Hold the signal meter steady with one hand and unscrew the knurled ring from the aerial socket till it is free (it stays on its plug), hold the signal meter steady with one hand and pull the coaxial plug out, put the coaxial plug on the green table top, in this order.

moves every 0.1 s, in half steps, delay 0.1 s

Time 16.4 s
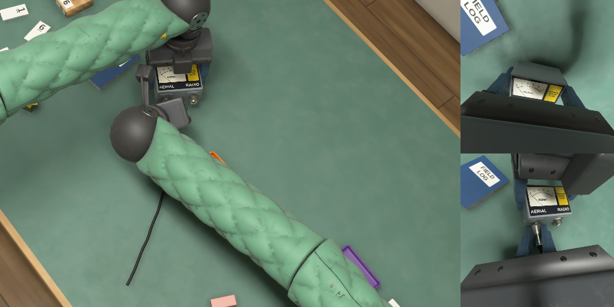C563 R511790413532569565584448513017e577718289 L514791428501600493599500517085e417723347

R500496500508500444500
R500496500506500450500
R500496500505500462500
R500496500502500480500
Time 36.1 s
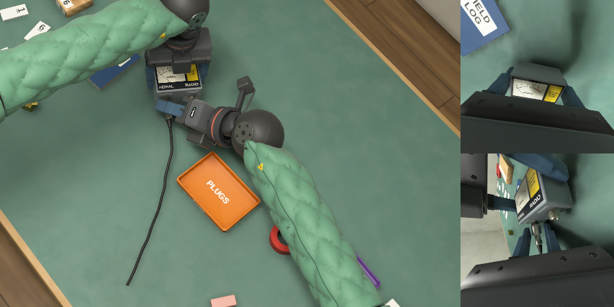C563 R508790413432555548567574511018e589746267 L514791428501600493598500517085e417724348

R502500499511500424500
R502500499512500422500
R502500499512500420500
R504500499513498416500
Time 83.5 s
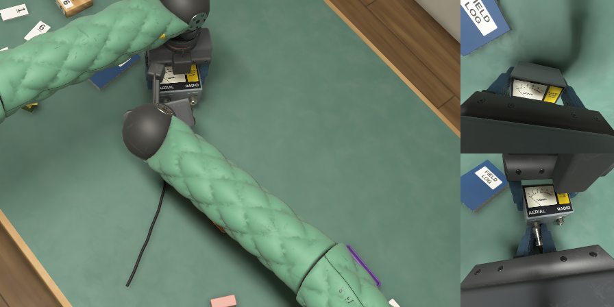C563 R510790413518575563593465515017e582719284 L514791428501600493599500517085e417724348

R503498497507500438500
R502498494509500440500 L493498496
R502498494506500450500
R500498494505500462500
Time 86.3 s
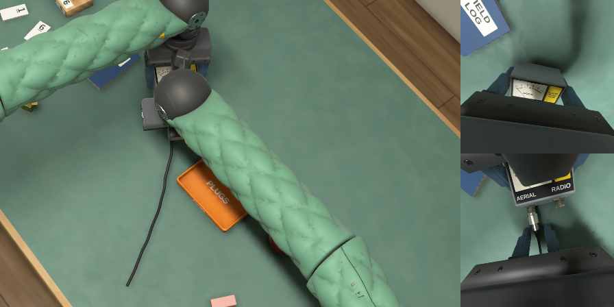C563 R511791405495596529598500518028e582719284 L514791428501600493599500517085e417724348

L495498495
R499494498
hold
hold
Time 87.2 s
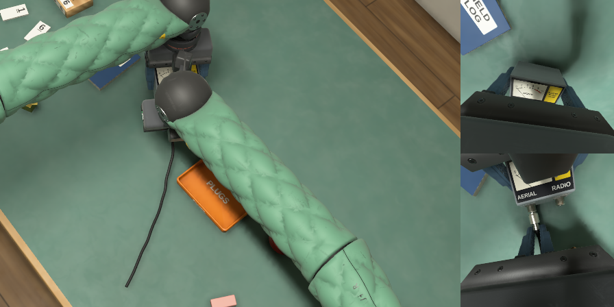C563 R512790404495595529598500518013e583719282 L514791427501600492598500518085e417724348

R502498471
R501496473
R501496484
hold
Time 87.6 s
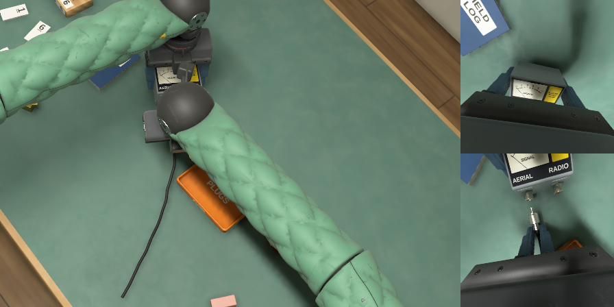C563 R513791399495596529598500518013e585719279 L514791428501600492599500517085e417724348

hold
hold
R488502490496510499500
R482508484492518498500e485502525
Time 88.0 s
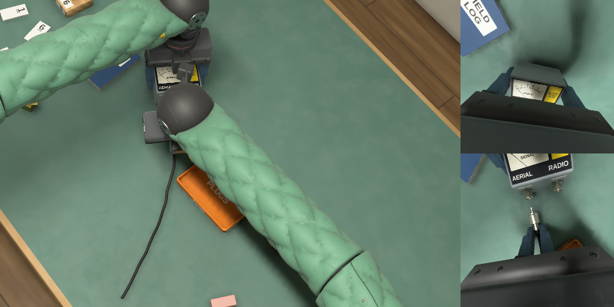C563 R512791398496596528599500515013e585719279 L514791428501600492599500517085e417724348

R477512485490520499500e479504529
R482512489490516499500e480510527
R490510491492508500500e486512521
R495504496
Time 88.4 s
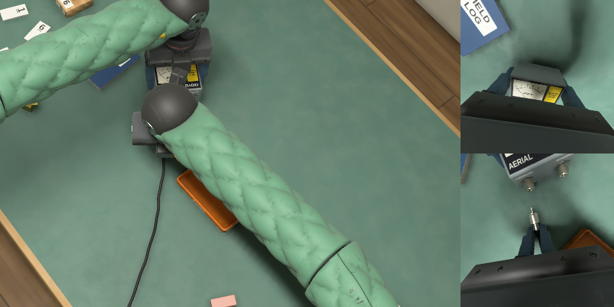C563 R509794396499598522600500504013e582718283 L514791428501600492599500517085e417724347

R499500498498500499500
hold
hold
hold
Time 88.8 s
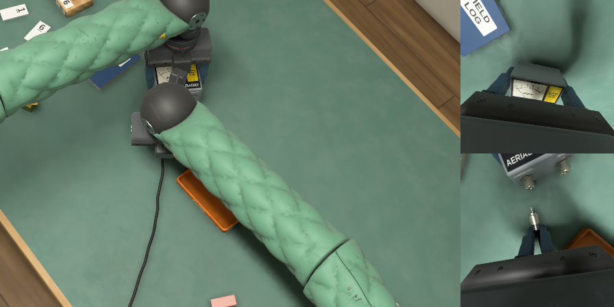C563 R509795396499598521600500504013e582718283 L514791428501600493599500517085e417724348

R496496499500500500527 L493498494502500501525
hold
hold
hold
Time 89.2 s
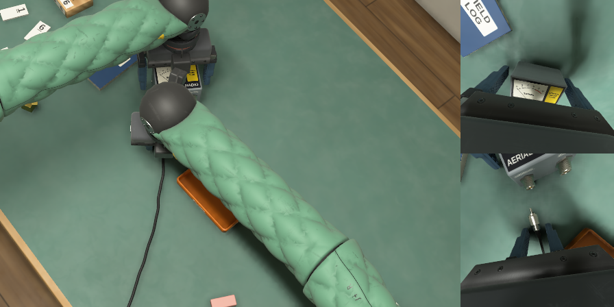C563 R508795396499598521600500504040e582718283 L513792428501600493599500517110e416724348

R499494498
R499494498
R499490498 L495492496
R499476498 L495474496
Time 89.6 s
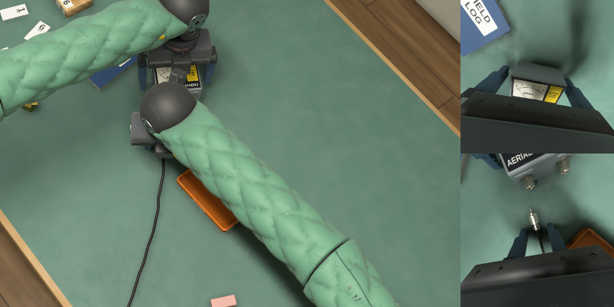C563 R508794396499598521600500504040e582718283 L514791428501600493599500517110e416724348

R497456497 L495452495
R494432492 L494428492
R490412485 L492410491
R484406475 L491406487
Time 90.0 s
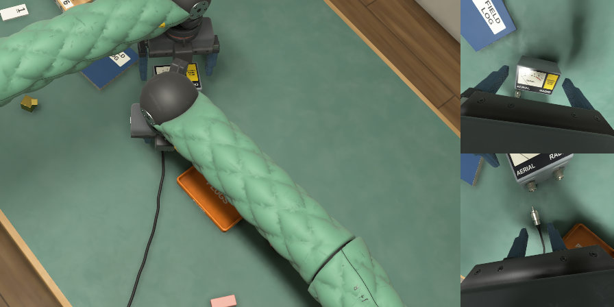C563 R508781395499598521600500504040e583713281 L513778427501600493599500517110e414716349

R482416468e502468494 L492416485
R484432468 L493434488
R488454476 L493454490e531488486
R492478485 L494476492e533500487
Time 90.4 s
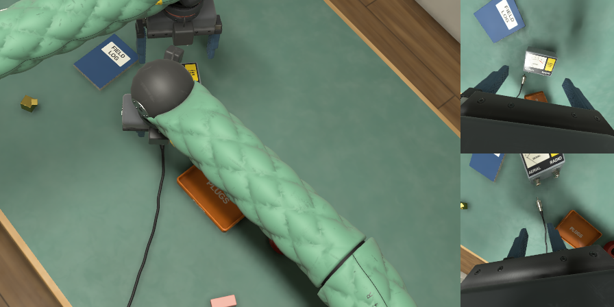C563 R505768389499598521600500504040e584707279 L512765425501600494599500517110e411710350

R495490495 Le535510485
hold
hold
hold
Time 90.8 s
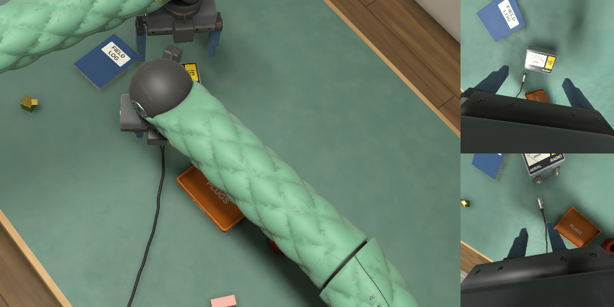C563 R505766388499598521600500504040e585706278 L512763425501600493599500517110e410707350

hold
L495494496
L493492496
hold
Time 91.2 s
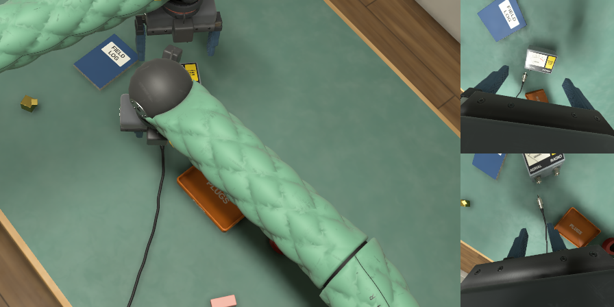C563 R505766388499598521600500504040e585705278 L512762425501600493599500517110e410707350

hold
hold
hold
hold
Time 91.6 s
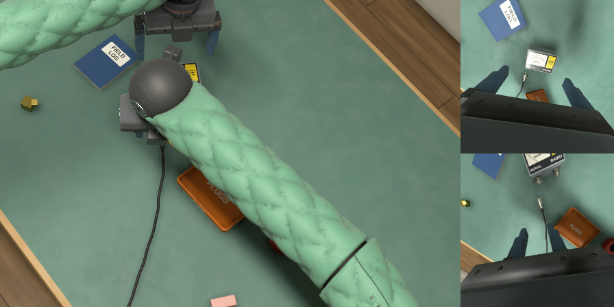C563 R505766388499598521600500504040e585706278 L512762425501600493599500517110e409707351

hold
hold
hold
hold
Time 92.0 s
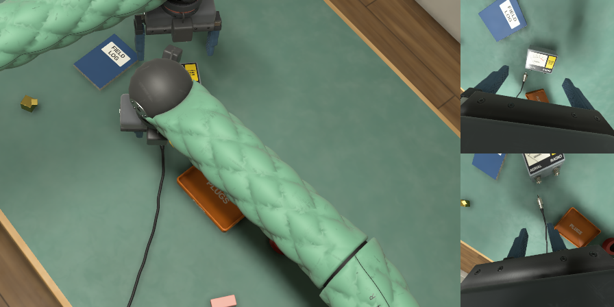C563 R505766388499598521600500504040e585706278 L512762425501600493599500517110e409707351

done
